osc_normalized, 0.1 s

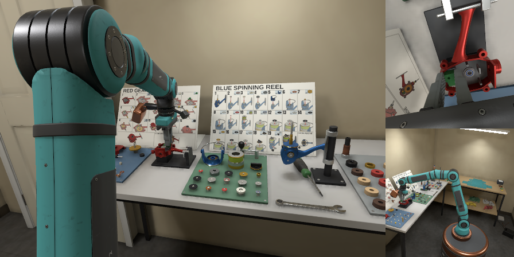R 791 178 68, 6 7 -100, -100 -3 -6, 17. Base. Camera -18 -216 430, 89 31 -33, 31 -95 -7

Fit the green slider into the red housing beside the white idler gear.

[-0.005, 0.000, 0.000, 0.005, -0.001, 0.000, 0.72, 0.000, 0.000, 0.000]
